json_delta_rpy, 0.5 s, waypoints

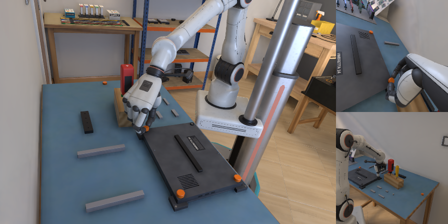R 389 460 832, 0 0 -100, 32 95 0, 6, tips 24 47 154, 25 85 156, 9 63 91, -14 60 82, -31 58 74. Base. Camera 294 1148 1345, 3 -85 -52, -99 -11 13

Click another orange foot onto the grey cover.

{"arm": {"position": {"x": -0.1, "y": -0.7, "z": -7.3}, "rotation": {"roll": 0.1, "pitch": -0.1, "yaw": 0.0}, "grip": 0.02, "thumb": {"thumb_x": 0.6, "thumb_y": 2.8, "thumb_z": -1.1}, "index": {"index_x": 0.0, "index_y": -2.1, "index_z": -0.2}, "middle": {"middle_x": 0.0, "middle_y": -0.2, "middle_z": -0.1}, "ring": {"ring_x": -0.2, "ring_y": 0.3, "ring_z": -0.2}, "little": {"little_x": 0.9, "little_y": -0.8, "little_z": 0.6}}, "base": {"forward": 0.0, "left": 0.2, "turn_left": 0.0}}
